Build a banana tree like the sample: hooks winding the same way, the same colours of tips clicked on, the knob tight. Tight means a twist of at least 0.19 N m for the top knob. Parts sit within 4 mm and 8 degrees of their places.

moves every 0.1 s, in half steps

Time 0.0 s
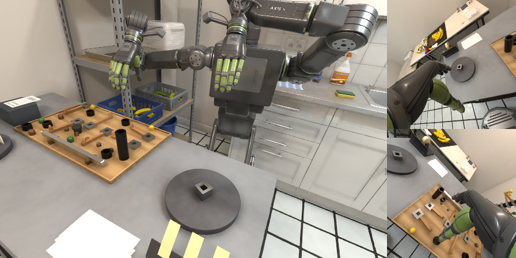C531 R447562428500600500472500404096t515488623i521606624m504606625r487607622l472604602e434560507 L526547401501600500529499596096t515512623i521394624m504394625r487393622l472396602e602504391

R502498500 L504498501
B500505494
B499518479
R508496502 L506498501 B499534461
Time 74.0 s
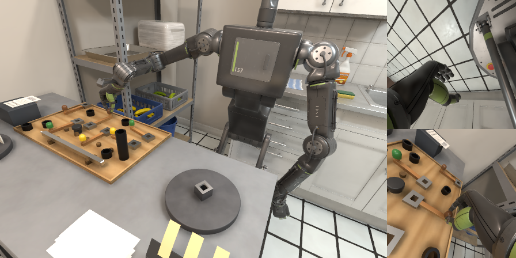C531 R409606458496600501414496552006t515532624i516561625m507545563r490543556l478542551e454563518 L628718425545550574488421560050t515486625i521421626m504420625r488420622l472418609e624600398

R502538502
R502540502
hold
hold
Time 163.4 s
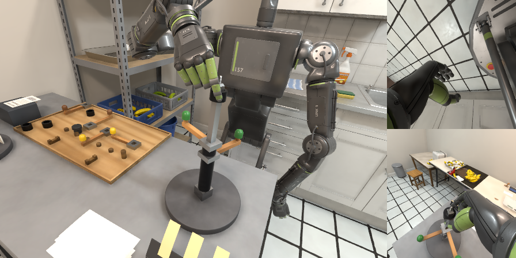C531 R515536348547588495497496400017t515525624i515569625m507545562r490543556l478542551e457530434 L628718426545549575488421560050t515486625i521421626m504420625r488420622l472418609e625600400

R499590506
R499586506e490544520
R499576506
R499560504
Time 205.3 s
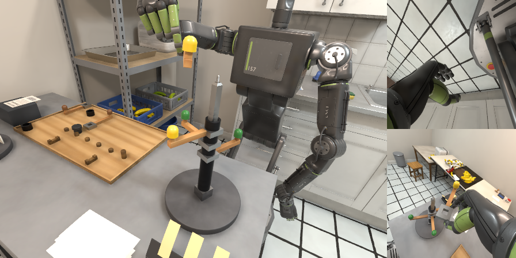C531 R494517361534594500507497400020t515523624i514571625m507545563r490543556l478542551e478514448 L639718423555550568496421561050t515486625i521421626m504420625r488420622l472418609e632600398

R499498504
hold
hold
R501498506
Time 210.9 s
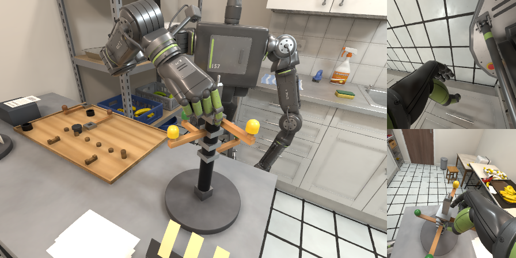C531 R512549346535591524558499418027t514518624i514576626m507545563r490543556l478542551e443537412 L609718469511549586465421550050t515486625i521421626m504420625r488420622l472418609e617600444

Rt501496500m500500506r500498507l501498506
Rm500500506r500500504l501500503
Rm499499505r500500504l500500503
Rl500500502
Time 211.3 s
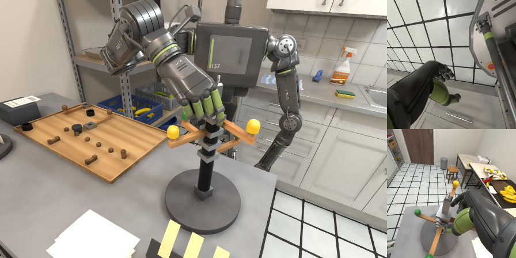C531 R512549346535591524558499418035t515513624i515581626m507544571r490541563l478540557e443537412 L609718469511549586465421550050t515486625i521421626m504420625r488420622l472418609e617600444

Rm500500502r500500502
R500496502t500501500r500500502
Rl501500501
Rr500499501
Rl501499501
hold
R500496502t500501500i500499500
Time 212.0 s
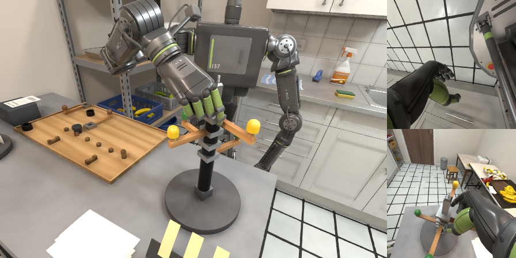C531 R512548346535591524558499418034t515513624i515581626m506544574r490540566l479539559e443537412 L609718469511549586465421550050t515486625i521421626m504420625r488420622l472418609e617600444

R496488499t500508499i501492499m500500499r500500499l500500499
R492476498t500501500i500499500m499500500r501500500l500501500
R483460494t500511499i501489499m500500499r500500499l500500499
R475448491500504500500t500498500i500502500m500500501r500500501l500500501
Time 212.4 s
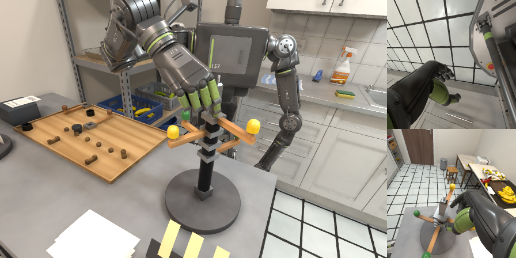C531 R510544345535590524558499418026t515518624i515576625m506544574r490540566l479539559e444535411 L609718469511549586465421550050t515486625i521421626m504420625r488420622l472418609e617600444

R461448490500510500500
R448460493500518500500
R433480500498530500500
R421500506498540500500
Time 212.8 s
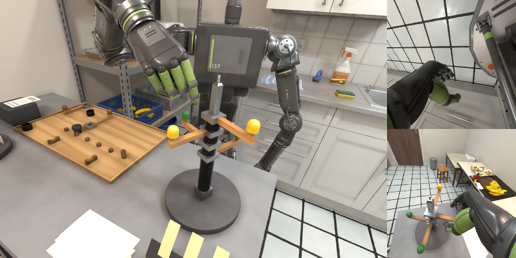C531 R497536343539591516542498409029t515516624i515578625m506544575r490540566l478539560e439531414 L609718469511549586465421550050t515486625i521421626m504420625r488420622l472418609e617600444

R414516509500546500500
R414522511500550500500e434510562
R414526513498550500500
R414528513498550500500
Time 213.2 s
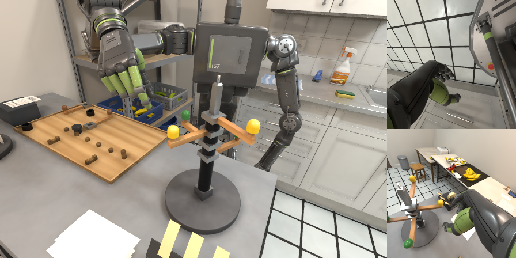C531 R480541344543590502511498401030t515516624i515578625m506544575r490540566l478539560e425533427 L609717469511549586465421550050t515486625i521421626m504420625r488420622l472418609e616600444

R416528513500550498500
R416526513500552498500
R416526513500552500500
R416526511500552500500
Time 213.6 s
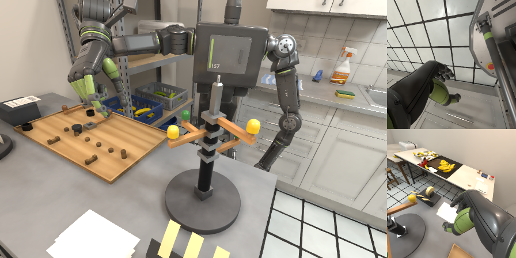C531 R461547346541590486472498404030t515516624i515578625m506544575r490540566l478539560e416536439 L609717469511549586465421550050t515486625i521421626m504420625r488420622l472418609e616600444

R416526511500550500500
R416526511500550500500
R418526512500552500500
R418526512500552500500
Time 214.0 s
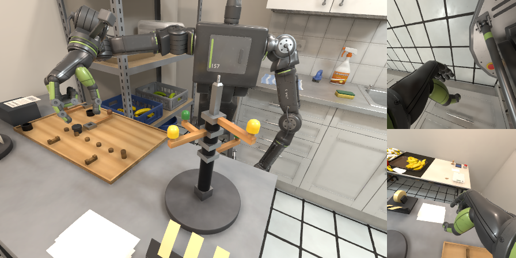C531 R440554347532590469434498425030t515516624i515578625m506544575r490540566l478539560e412537448 L609717469511549586465421550050t515486625i521421626m504420625r488420622l472418609e616600444

R418526512500550500500e492500521
R418526514498552500500e492496519
R418528520498552500500
R417530528500550500500
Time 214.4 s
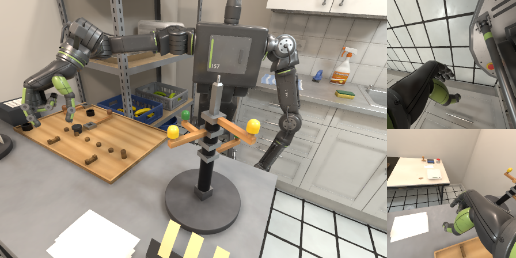C531 R421561350519589459411498455030t515516624i515578625m506544575r490540567l478539560e410537452 L609717469511549586465421550050t515486625i521421626m504420625r488420622l472418609e616600444

R417530538500550500500
R415532546500550500500
R415534554500550500500
R415534558502552500500
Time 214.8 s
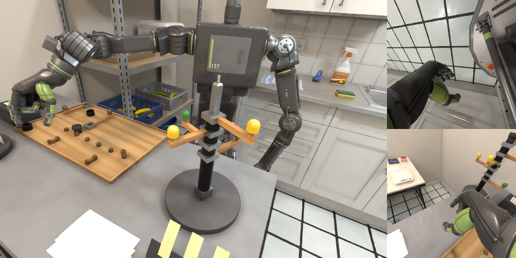C531 R401569360502589455400498492030t515516624i515578625m506544575r490540566l478539560e409537458 L609717469511550586465421550050t515486625i521421626m504420625r488420622l472418609e617600444

R415534556502552500500
R415536556500550502500
R415536556500550502500
R415534558500550500500
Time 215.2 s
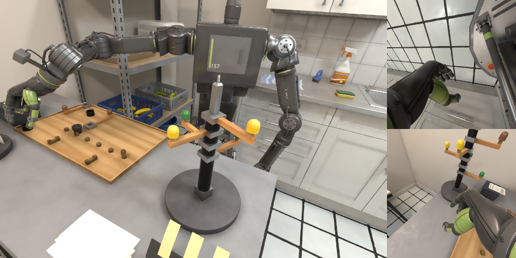C531 R381577372485589457404498529030t515516624i515578625m506544575r490540567l478539560e408538462 L609717469511550586465421550050t515486625i521421626m504420625r488420622l472418609e617600444

R420532563500546500500
R427532569500544500500e496494518
R437528579500538502500
R443526586500534502500
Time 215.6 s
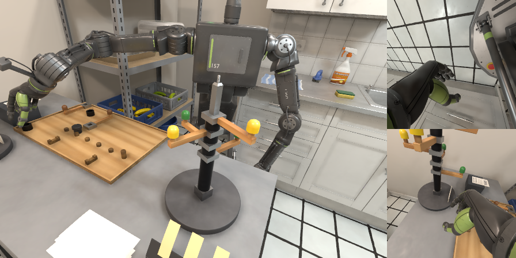C531 R365584388472589464418498557030t515516624i515578625m506544575r490540567l478539560e407537466 L609717469511549586465421550050t515486625i521421626m504420625r488420622l472418609e616600444

R450526594500530500500
R454524597500530500500
R455522599500528500500
R456524597500528500500
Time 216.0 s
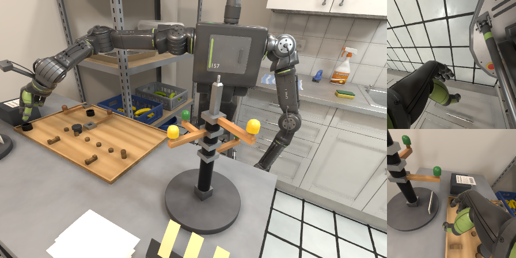C531 R354591409465589470433498574030t515516624i515578625m506544575r490540567l478539560e406533476 L609717469511550586465421550050t515486625i521421626m504420625r488420622l472418609e616600444

R456526595500528502500
R459530590500526502500
R466532575500524500500
R474532556500522500500
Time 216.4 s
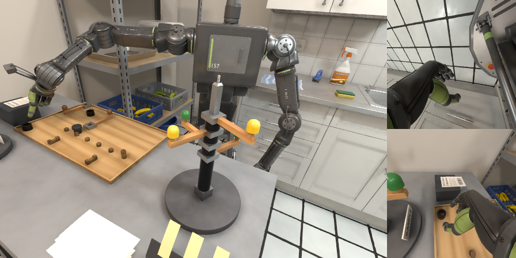C531 R345598427459588477448499586030t515516624i515578625m506544575r490540567l478539560e405529481 L609717469511550586465421550050t515486625i521421626m504420625r488420622l472418609e616600444

R485528534502516500500
R494522517502508500500
R501510506500504500500
hold
